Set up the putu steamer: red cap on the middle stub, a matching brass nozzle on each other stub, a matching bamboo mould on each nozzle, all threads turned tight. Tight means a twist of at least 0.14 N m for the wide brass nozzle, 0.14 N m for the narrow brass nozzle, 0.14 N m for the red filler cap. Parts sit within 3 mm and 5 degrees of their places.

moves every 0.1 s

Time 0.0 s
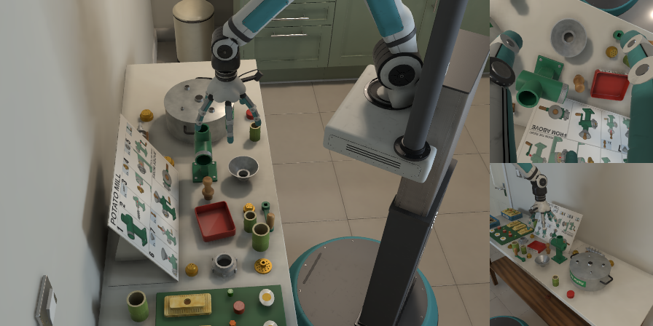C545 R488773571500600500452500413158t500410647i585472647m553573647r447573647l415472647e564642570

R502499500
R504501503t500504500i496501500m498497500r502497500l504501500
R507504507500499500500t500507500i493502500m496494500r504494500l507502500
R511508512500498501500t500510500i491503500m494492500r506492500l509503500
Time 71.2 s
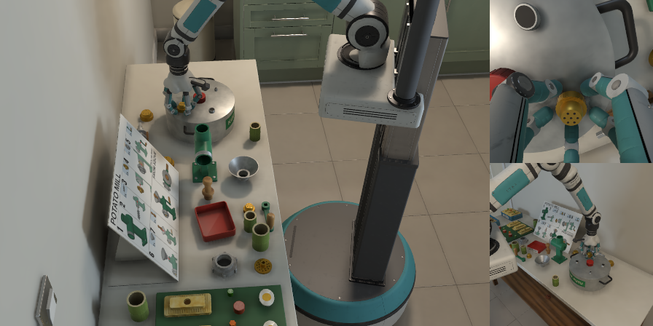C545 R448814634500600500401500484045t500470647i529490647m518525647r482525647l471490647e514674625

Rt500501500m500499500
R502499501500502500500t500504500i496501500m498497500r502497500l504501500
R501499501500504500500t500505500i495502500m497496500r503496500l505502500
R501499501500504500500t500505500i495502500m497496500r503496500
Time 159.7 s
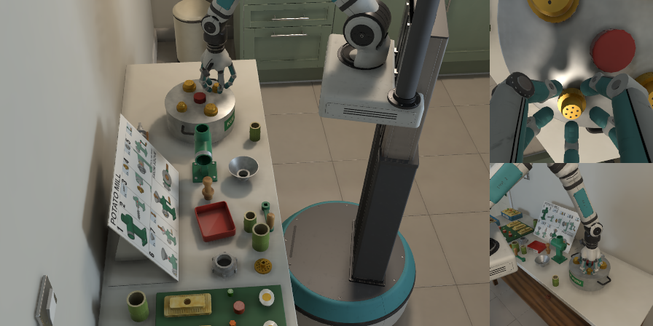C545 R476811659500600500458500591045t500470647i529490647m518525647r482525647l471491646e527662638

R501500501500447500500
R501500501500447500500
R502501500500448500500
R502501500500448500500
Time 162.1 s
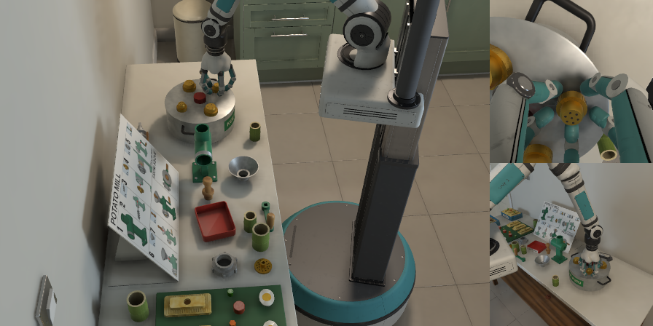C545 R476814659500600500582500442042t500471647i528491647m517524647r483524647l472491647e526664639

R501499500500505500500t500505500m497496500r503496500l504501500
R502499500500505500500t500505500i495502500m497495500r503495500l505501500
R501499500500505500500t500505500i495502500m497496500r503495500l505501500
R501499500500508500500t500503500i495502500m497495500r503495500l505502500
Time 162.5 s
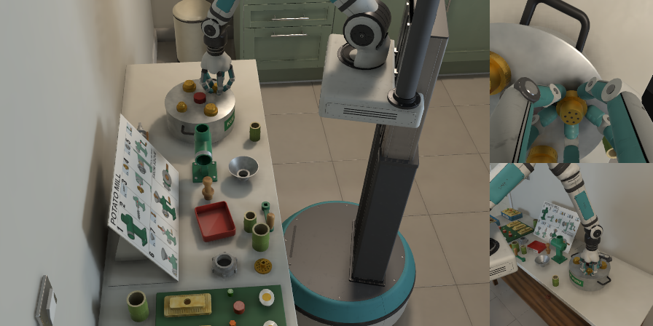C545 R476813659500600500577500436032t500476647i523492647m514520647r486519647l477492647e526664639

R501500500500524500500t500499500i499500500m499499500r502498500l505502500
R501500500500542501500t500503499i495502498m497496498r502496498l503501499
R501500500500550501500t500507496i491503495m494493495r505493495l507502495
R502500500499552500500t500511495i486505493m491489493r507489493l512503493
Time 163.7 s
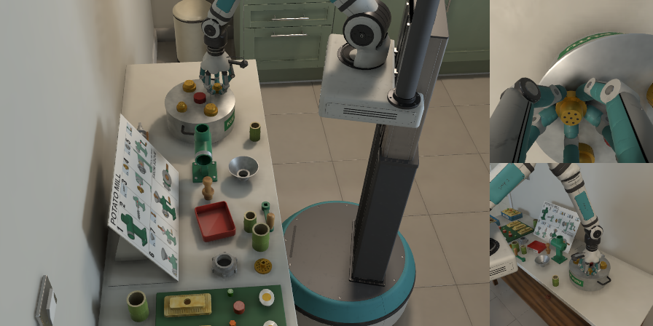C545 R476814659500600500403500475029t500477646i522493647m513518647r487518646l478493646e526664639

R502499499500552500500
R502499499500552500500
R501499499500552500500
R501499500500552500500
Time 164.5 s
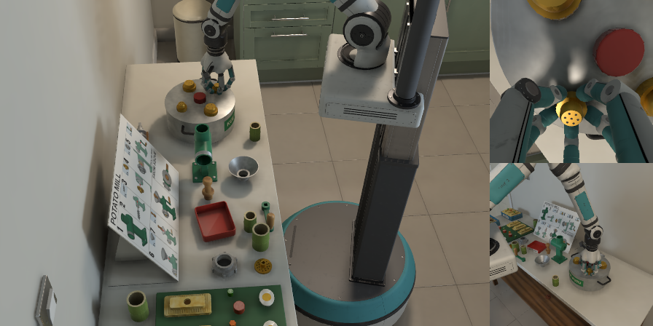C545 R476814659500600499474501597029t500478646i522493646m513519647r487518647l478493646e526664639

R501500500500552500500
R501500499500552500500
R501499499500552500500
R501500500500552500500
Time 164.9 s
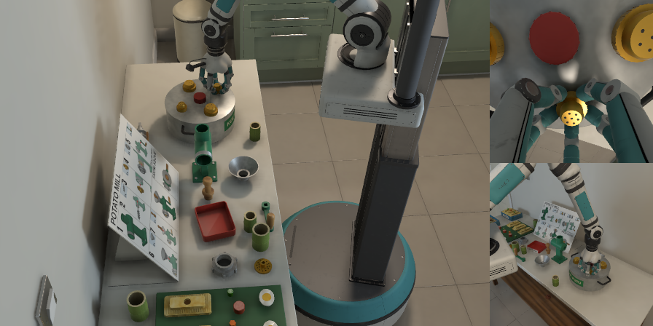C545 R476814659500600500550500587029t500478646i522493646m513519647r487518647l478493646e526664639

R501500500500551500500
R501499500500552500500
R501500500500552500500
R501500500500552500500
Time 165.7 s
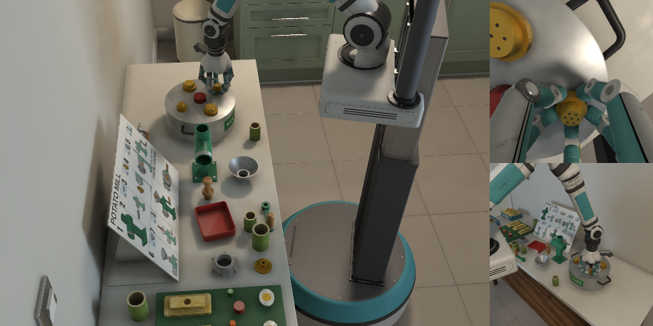C545 R476814659500600500598500482029t500478646i522493646m513519647r487518646l478493646e526664640

hold
R501499500500498500500t500506497i492504496m495492496r505492496l509501496
R501499500500496500500t500502499i498501499m499497499r501497499l503500499
R501500500500495500500t500499500i501500500m501500500r500501500l499500500
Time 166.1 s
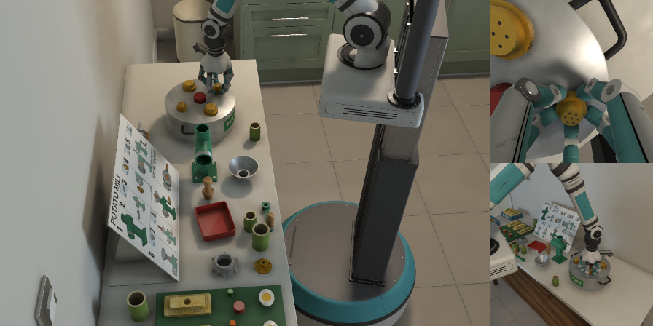C545 R476814659500600500599500486030t500477647i523493647m513519647r486518647l478492646e526664640

R501500500500495501500m501500500r500501500
R501500500500491501500m501501500r500501500l499500500
R501500500500485500500t500499500i500499500r499501500l499500500
R501499500500470500500t500497500i503498500m502502500r498503500l497499500
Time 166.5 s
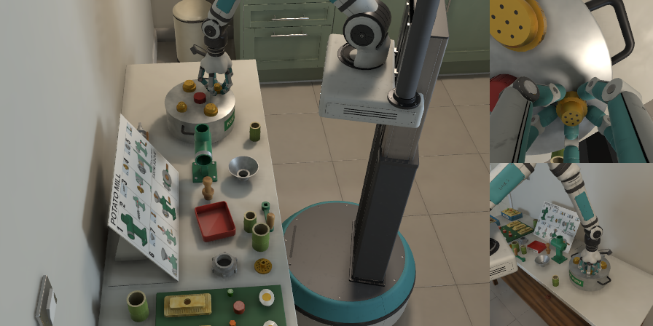C545 R476814659500600500600500499033t500476647i524493647m515521647r486520647l477492646e526664640

R501499500500455500500t500493500i506497500m504505499r496505500l494499500
R501499500500448500500l495499500
R501499500500447500500t500497500i503499500m502503500r498503500
R501499500500447500500i501500500
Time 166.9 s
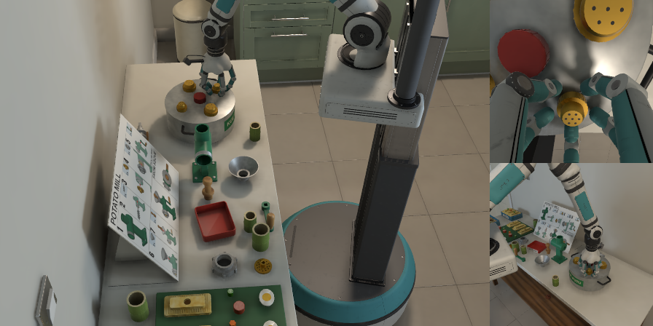C545 R476814659500600500568500573045t500469647i529490647m518525647r482524647l471491646e526664639

R501499500500447500500
R501499501500447500500
R501499501500447500500
R501499500499447500500
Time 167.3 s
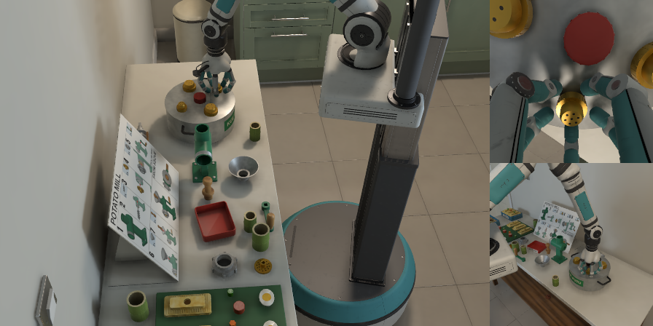C545 R476814659500600500495500600045t500469647i529490647m518525647r482525647l471491646e526664639

R501500500499447500500
R501500501500447501500
R501499501500447501500
R501499500500447500500
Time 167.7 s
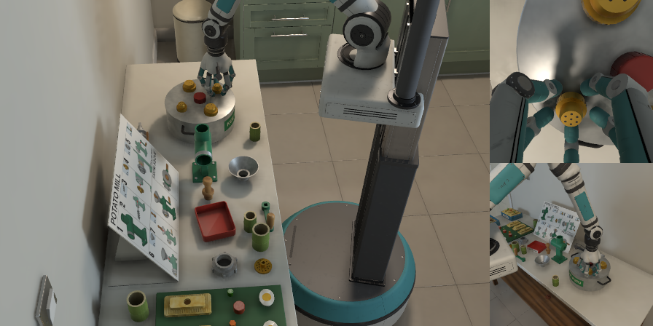C545 R476814659500600500425500566045t500469647i529490647m518525647r482525647l471491646e526664640

R501499500500447500500
R501499500500447500500
R501499500500447500500
R501499500500447500500
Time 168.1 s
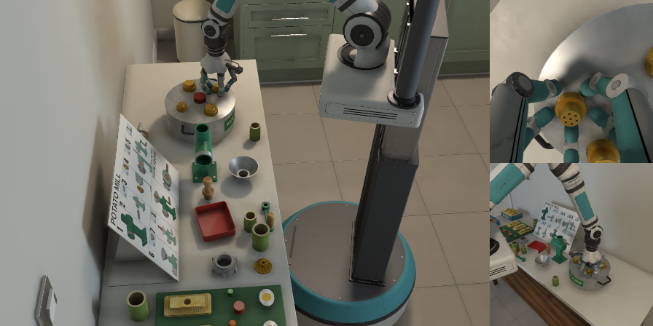C545 R476814659500600500400500492045t500469647i529490647m518525647r482525647l471491646e526664640

R501499500500447500500
R501499500500447501500
R501500500500447501500
R501500501500447500500
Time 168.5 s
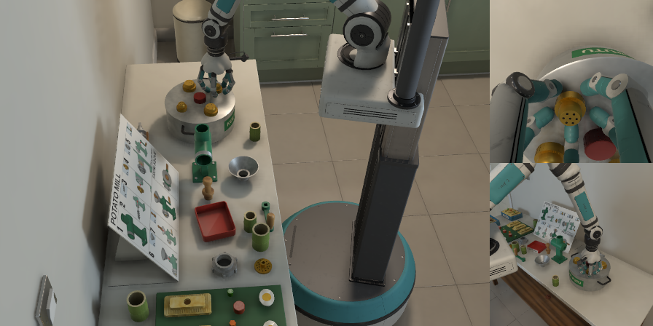C545 R476814659500600499437499423045t500469647i529490647m518525647r482525647l471491646e526664640

R501499501500447500500
R501499500500447500500
R501499500500447501500
R501499500500447501500
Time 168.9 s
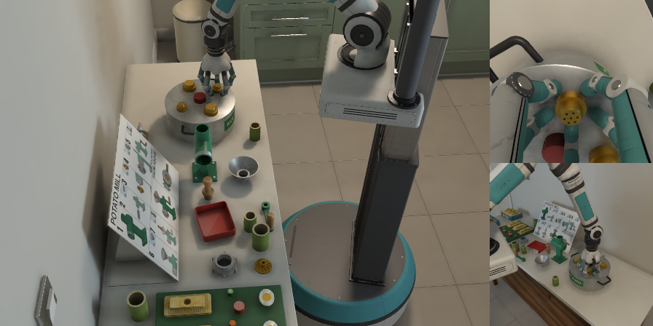C545 R476814659500600499511499401045t500469647i529490647m518525647r482525647l471491646e526664640

R501499500501447500500
R501499500501447500500
R501499500500463500500
R502499501500484500500
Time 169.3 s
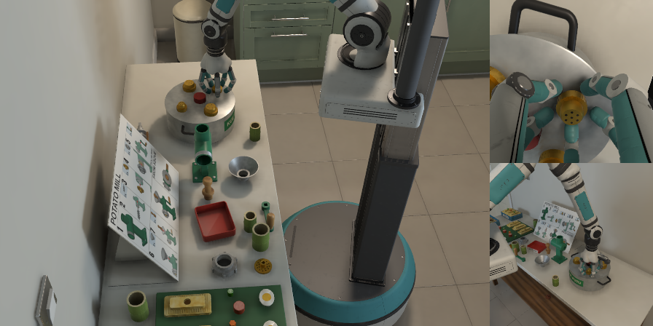C545 R476814659500600500566500425045t500469647i529490647m518525647r482525647l471491646e526664639

hold
hold
R501500500499503500500t500501500i499501500m499499500r501499500
R500500500499505501500t500505500i496502500m497496500r503496500l504501500
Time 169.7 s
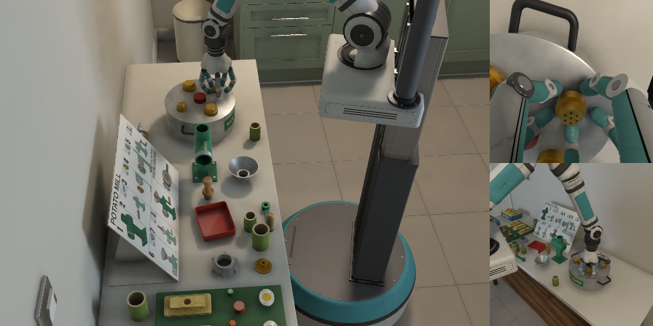C545 R477814659500600500568500426045t500470647i529490647m518525647r482525647l471491646e526664640

R500499500500505501500t500505500i495502500m497495500r503495500
R501499500500505500500t500505500i495502500m497495500r503495500l504501500
R501499500500505500500t500505500i494502500m497495500r503495500l504501500
R501499500500508500500t500505500i494502500m497495500r504495500l504501500
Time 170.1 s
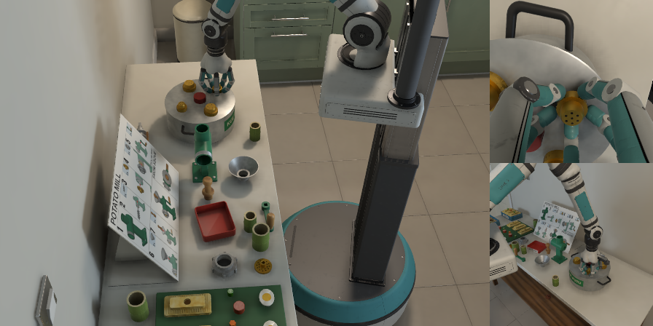C545 R476814659500600500561500421032t500476647i524493647m515520647r486519647l476492646e526664640

R501499500500524500500t500500499i499500499m499499499r504495499l504501500
R501500500500541500500r501499499l505501500
R501500500500549500500t500500499l505502500
R501499500500551500500t500505498i493503497m495495497r504495497l503501498
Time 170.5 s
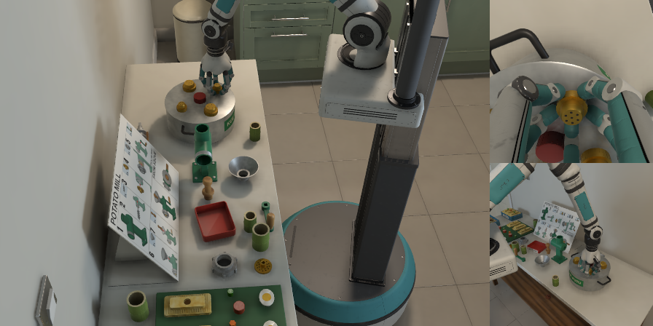C545 R476814659500600500514500401032t500475647i524492647m515519647r487519647l479493647e526664639

R502499500500552500500t500509498i488505496m493491496r507490496l507502496
R502499500499552500500t500511495i484506493m491488493r509487493l511503493
R501499500499551500500t500511496i486505494m492489494
R501499500500551499500
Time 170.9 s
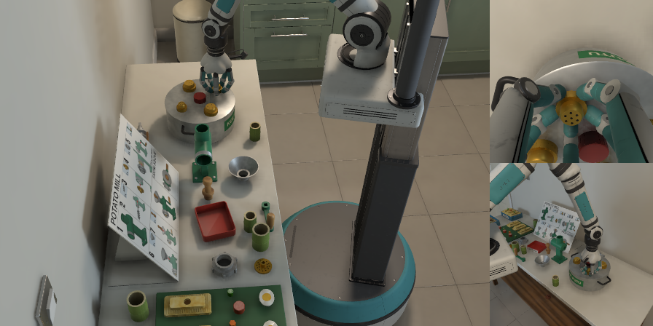C545 R476814659499600500441499420029t500476647i522493647m513518646r487517647l479493646e526664640

R501499499500551499500
R501499499500552500500
R502499499500552500500
R502499499500551500500
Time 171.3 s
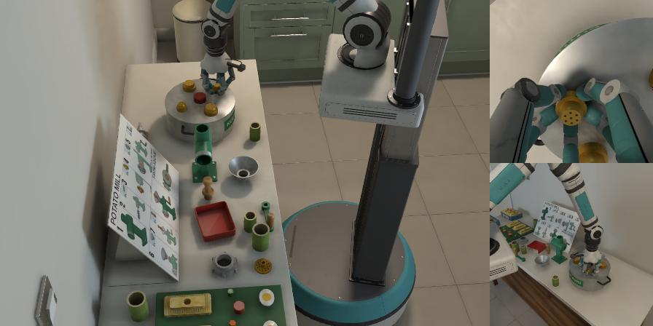C545 R476814659500600500400500494029t500476647i522493647m513518646r487517647l479493646e526664639

R501499499499551500500
R501499499499552500500
R501499499500552500500
R501499499500551500500
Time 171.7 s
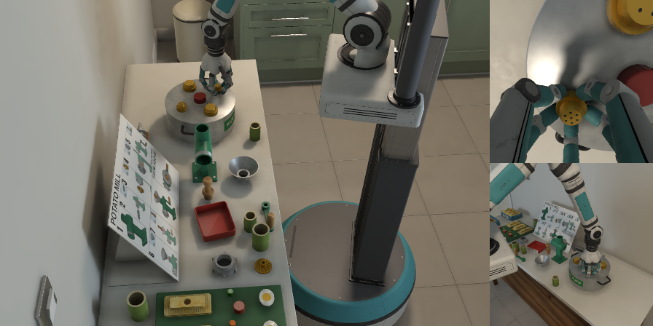C545 R477814659500600500418500558029t500476647i522493647m513518647r487517647l479493646e526664640

R500499499500551500500
R500499500500552500500
R500499500500552500500
R499499500500552501500
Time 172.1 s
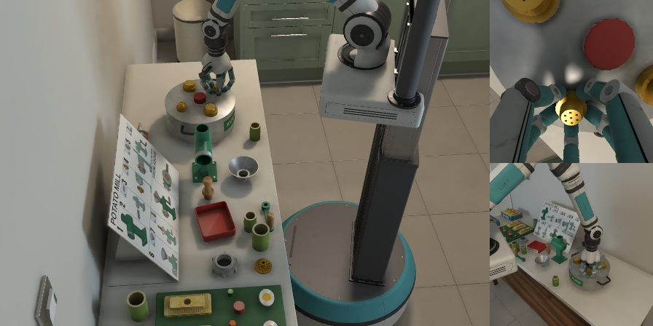C545 R477814659501600500492500600029t500476647i522492647m513518647r487517647l479493646e525664640

R499499500500552501500
R499499500500552500500m493489495l513503494
R499500500500551500500
R499500500500551501500
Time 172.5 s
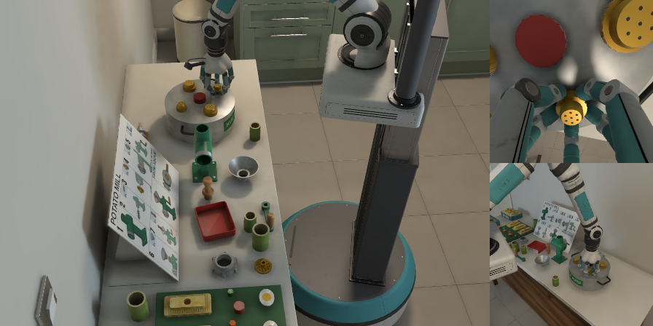C545 R477814659500600500563500577029t500477647i522492647m514518647r488518647l479494646e525664639

R500500501500552501500
R500500501500552500500
R500500501500552500500
R500500501500552500500t500511495m492490494l513501493
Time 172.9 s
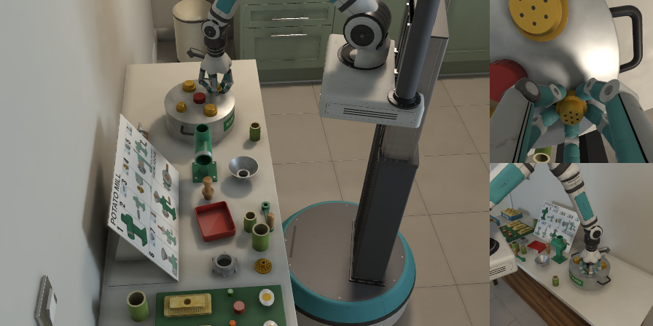C545 R476814658500600500599500510029t500476647i522492647m514518647r488518647l479494646e525664639

R500500501500542500500
R501500501500522500500
hold
R501500502
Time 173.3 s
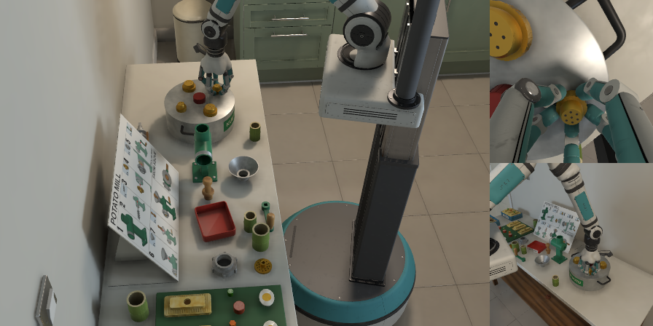C545 R476814658500600500598500482029t500477647i522492647m514518647r488518647l479493646e525664639

Ri488506494m491490494r507487493
R501500502500499501500t500506498i493504497m495494497r504493497l507501497
R501500501500497501500t500501500i499500500m500499500r501499500l501500500
R501500501499496500500t500499500i500499500m501500500r500501500l499500500
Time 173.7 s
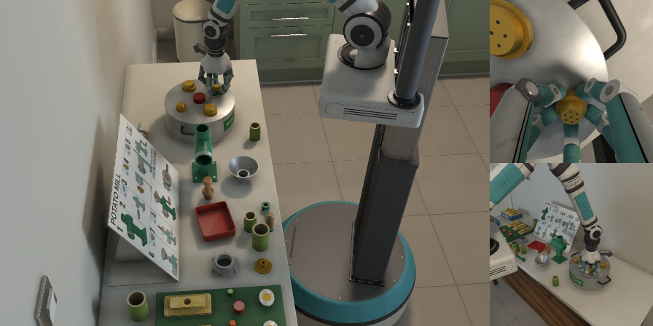C545 R476814659500600500599500484031t500475648i523492648m514518648r487518648l478493647e526664639

R501500501499495500500i501499500m501500500
R501500501500493500500t500499499m501501499r500501499
R501500501500489500500i501499500r500502500l499500500
R501500501500479500500t500496500i505498500m503504500r498504500l496499500
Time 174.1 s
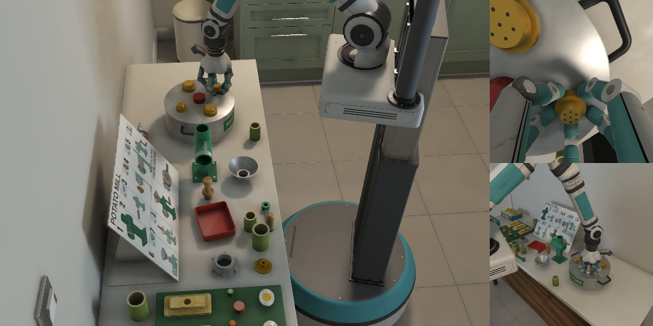C545 R476814659500600500600500498034t500474647i524493647m515519647r486519647l476492647e525664640

R501500501500464501500t500493499i508497499m504506500r495508499l493498499
R501500500500453501500t500495499i508497499m503505500r495508499l493498499
R501500500500449500500i505498500l497499500
R501499500500448500500t500501500i501500500r499501500
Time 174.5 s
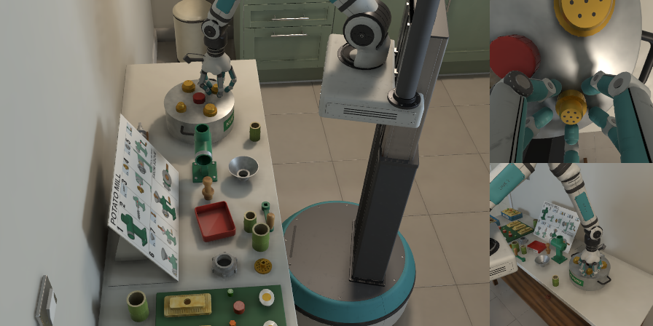C545 R476815659500600500578500563047t500468646i531490646m517524646r481527646l470490646e525664640

R501499501500448500500i498501500r501499500
R501499501500448500500r501498500
R501500500500448501500
R501499500500448501500
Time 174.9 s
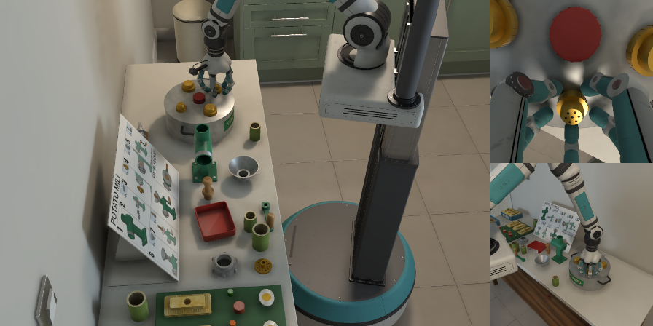C545 R476815659500600500520500598045t500470646i529490646m518525647r482525646l471490647e525664640

R501499500500448500500
R501500500500449500500
R501500500500449500500
R501499501500448500500
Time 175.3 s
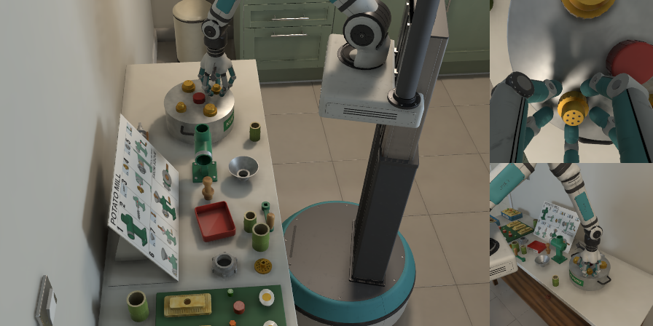C545 R476814659500600500438500578045t500470646i529491646m518525647r482525646l471490647e525664639

R501499501500448500500
R501499500500448500500
R501499500500452500500
R501499500500470500500
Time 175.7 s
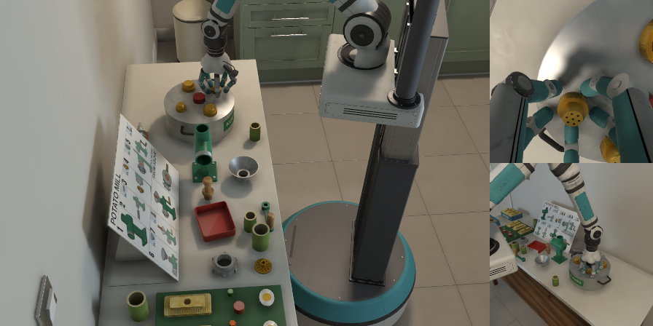C545 R476814659500600500402500518045t500470646i529491646m518525647r482525646l471491647e525664639

hold
hold
R501500500500500501500
hold
